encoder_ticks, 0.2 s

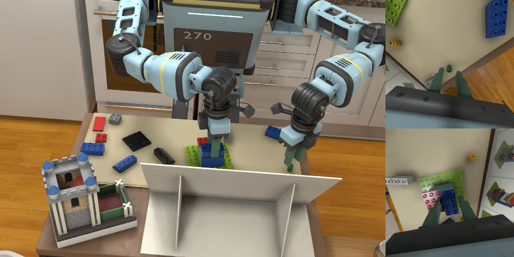R joints 111 4 -79 68 81 -97 -39, 561 17 84, 0 0 -100, 98 22 1, 42. L joints 124 42 -103 90 96 -81 -93, 557 244 56, -1 -1 -100, -63 78 0, 29. Torso joints 402. Base. Camera 1503 -31 956, -76 -1 -65, -6 100 5
3314,2089,1150,2826,2964,940,1602,42,3456,2523,876,3076,3137,1124,985,29,402,0,0,2048

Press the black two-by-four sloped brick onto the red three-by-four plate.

3329,2101,1162,2832,2975,923,1575,42,3455,2522,876,3075,3137,1124,985,29,402,0,0,2048
